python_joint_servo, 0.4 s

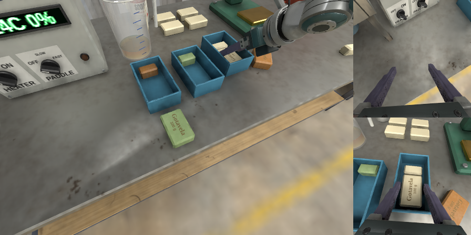R joints 42 55 -79 70 27 -17 -123, 457 -352 49, 68 0 -73, 0 -100 0, 57. L joints 3 64 -7 110 -114 71 -6, 351 317 159, 37 -17 -91, -44 -90 -1, 80. Torso joints 726. Camera 161 -28 315, 47 -21 -86, -42 -91 0
right.servo_j([0.728, 0.967, -1.377, 1.227, 0.477, -0.300, -2.138])
right.gripper.move(0.057)
left.servo_j([0.045, 1.110, -0.117, 1.913, -1.994, 1.239, -0.100])
left.gripper.move(0.080)
torso.move(0.726)

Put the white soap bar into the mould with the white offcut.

right.servo_j([0.775, 1.075, -1.354, 1.433, 0.495, -0.458, -2.093])
left.servo_j([0.044, 1.111, -0.116, 1.913, -1.994, 1.238, -0.100])
